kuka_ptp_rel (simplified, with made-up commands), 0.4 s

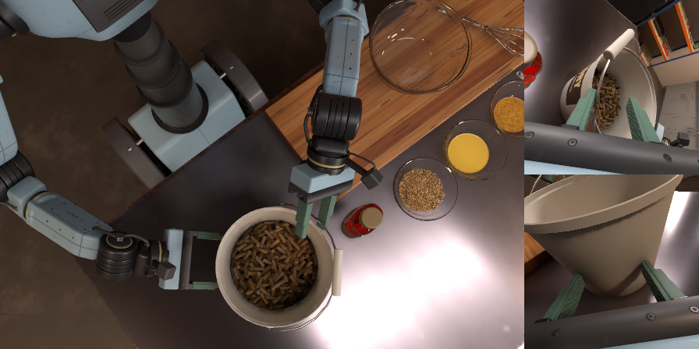R joints 13 30 -17 101 -113 45 -36, 525 -167 84, 63 66 -41, 72 -69 0, 81. L joints 53 20 -48 92 -127 59 46, 584 2 201, 52 -62 -58, -26 -77 59, 45. Torso joints 385. Camera 564 -85 1047, -13 9 -99, 65 76 -1

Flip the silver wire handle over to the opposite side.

R: GRIP(81.2)
L: PTP_REL {A1 -1.20, A2 2.74, A3 -1.78, A4 5.69, A5 -1.60, A6 -6.78, A7 -10.02}
L: GRIP(27.6)
